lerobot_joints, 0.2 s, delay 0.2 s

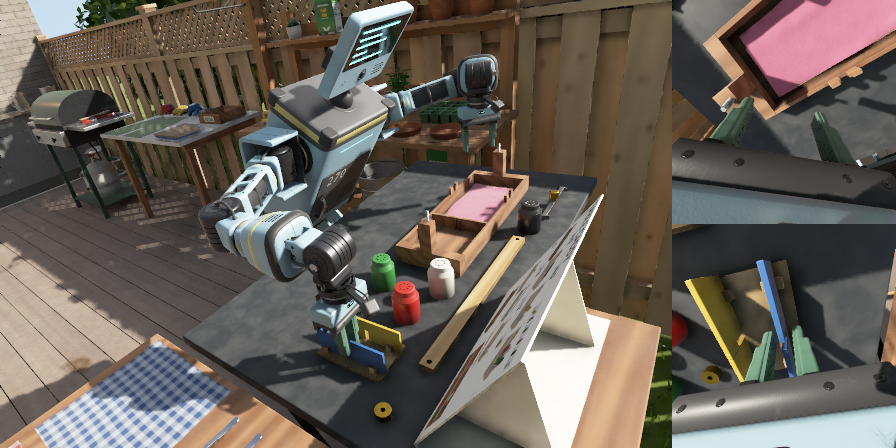R joints 120 69 -84 72 88 -93 2, 536 -562 848, 0 0 -100, 3 -100 0, 21. L joints 134 45 -81 109 103 -103 20, 478 209 969, 0 1 -100, -71 -70 0, 70. Torso joints 314. Base. Camera 966 -983 1425, -61 64 -47, 77 62 -17
{"right_j1.pos": 119.9, "right_j2.pos": 68.8, "right_j3.pos": -83.6, "right_j4.pos": 72.3, "right_j5.pos": 88.0, "right_j6.pos": -92.9, "right_j7.pos": 1.6, "right_grip.pos": 19, "left_j1.pos": 134.3, "left_j2.pos": 45.2, "left_j3.pos": -81.4, "left_j4.pos": 108.7, "left_j5.pos": 103.1, "left_j6.pos": -103.4, "left_j7.pos": 20.4, "left_grip.pos": 63, "t1.pos": 314.0, "forward.pos": 0.0, "left.pos": 0.0, "turn_left.pos": 0.0}

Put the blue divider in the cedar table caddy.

{"right_j1.pos": 119.6, "right_j2.pos": 68.8, "right_j3.pos": -83.6, "right_j4.pos": 72.3, "right_j5.pos": 88.0, "right_j6.pos": -92.6, "right_j7.pos": 1.6, "right_grip.pos": 19, "left_j1.pos": 134.3, "left_j2.pos": 45.2, "left_j3.pos": -81.4, "left_j4.pos": 108.7, "left_j5.pos": 103.1, "left_j6.pos": -103.4, "left_j7.pos": 20.4, "left_grip.pos": 63, "t1.pos": 314.0, "forward.pos": -0.1, "left.pos": 0.0, "turn_left.pos": 0.0}
